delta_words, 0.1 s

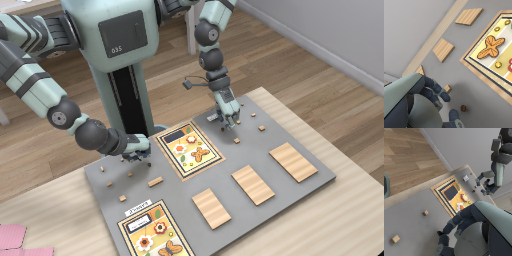R -180 669 520, -1 100 0, 81 1 59, 0, tips 14 30 91, 16 45 92, 6 36 58, -8 35 52. L 67 670 640, -1 100 0, -51 -1 86, 8, tips 15 -25 90, 15 -54 92, 6 -36 63, -8 -34 56. Base. Camera 1516, -4 73 68, 100 5 0

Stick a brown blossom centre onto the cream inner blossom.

R right 54 down 1 away 10 ccw 3 tipright 1t500502499i500498499m500500500r500500500 L right 0 close 1t500501500i499500499m499500500r500500500 B500500500
